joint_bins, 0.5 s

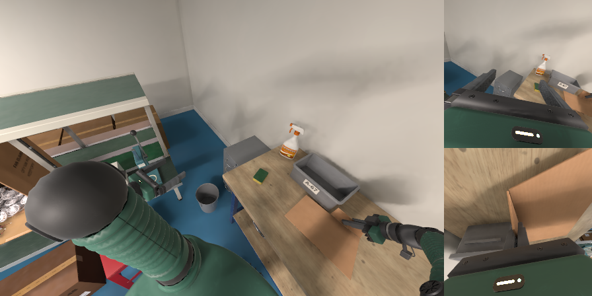R joints 19 66 1 57 -141 -61 64, 661 -250 83, 21 52 -83, -96 25 -8, 3. L joints 99 3 -8 146 71 86 32, 246 439 344, 97 5 -23, 6 -100 4, 110. Torso joints 694. Base. Camera 96 51 833, 54 45 -71, 64 -77 0

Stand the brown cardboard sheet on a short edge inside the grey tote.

112 79 114 157 123 135 84 0 128 127 128 128 128 128 128 255 128 128 128 128
